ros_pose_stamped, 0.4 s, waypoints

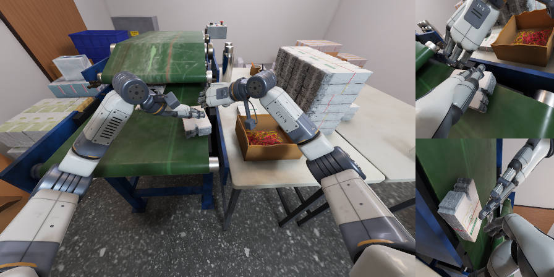R 610 -55 91, 76 -1 -65, 2 100 0, 80, tips 15 0 125, 21 95 126, 4 95 126, -13 96 122, -27 96 107. L 488 54 54, -9 -13 -99, -82 58 0, 30, tips 56 -104 74, 27 -144 97, 5 -154 102, -18 -145 97, -40 -123 85. Camera 122 -4 376, 72 -3 -69, -5 -100 0
right_pose: {position: {x: 0.6098, y: -0.0555, z: 0.0908}, orientation: {x: 0.009, y: 0.908, z: -0.002, w: 0.418}}
right_gripper: {position: 0.0805}
right_thumb: {thumb_x: 0.0148, thumb_y: -0.0004, thumb_z: 0.1252}
right_index: {index_x: 0.0213, index_y: 0.0952, index_z: 0.1259}
right_middle: {middle_x: 0.0040, middle_y: 0.0950, middle_z: 0.1257}
right_ring: {ring_x: -0.0126, ring_y: 0.0957, ring_z: 0.1219}
right_little: {little_x: -0.0275, little_y: 0.0959, little_z: 0.1066}
left_pose: {position: {x: 0.4882, y: 0.0544, z: 0.0539}, orientation: {x: 0.459, y: -0.884, z: 0.039, w: 0.072}}
left_gripper: {position: 0.0303}
left_thumb: {thumb_x: 0.0555, thumb_y: -0.1036, thumb_z: 0.0745}
left_index: {index_x: 0.0273, index_y: -0.1440, index_z: 0.0967}
left_middle: {middle_x: 0.0048, middle_y: -0.1537, middle_z: 0.1016}
left_ring: {ring_x: -0.0175, ring_y: -0.1451, ring_z: 0.0974}
left_little: {little_x: -0.0400, little_y: -0.1227, little_z: 0.0854}

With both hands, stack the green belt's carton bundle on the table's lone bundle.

right_pose: {position: {x: 0.6084, y: -0.0508, z: 0.0898}, orientation: {x: 0.010, y: 0.908, z: -0.003, w: 0.419}}
right_gripper: {position: 0.0960}
right_thumb: {thumb_x: 0.0148, thumb_y: -0.0242, thumb_z: 0.1166}
right_index: {index_x: 0.0212, index_y: 0.1182, index_z: 0.1153}
right_middle: {middle_x: 0.0039, middle_y: 0.1194, middle_z: 0.1163}
right_ring: {ring_x: -0.0126, ring_y: 0.1220, ring_z: 0.1118}
right_little: {little_x: -0.0287, little_y: 0.1182, little_z: 0.0916}
left_pose: {position: {x: 0.4818, y: 0.0651, z: 0.0540}, orientation: {x: 0.459, y: -0.884, z: 0.040, w: 0.071}}
left_gripper: {position: 0.0302}
left_thumb: {thumb_x: 0.0558, thumb_y: -0.1032, thumb_z: 0.0742}
left_index: {index_x: 0.0266, index_y: -0.1442, index_z: 0.0953}
left_ring: {ring_x: -0.0174, ring_y: -0.1445, ring_z: 0.0981}
left_little: {little_x: -0.0401, little_y: -0.1225, little_z: 0.0852}
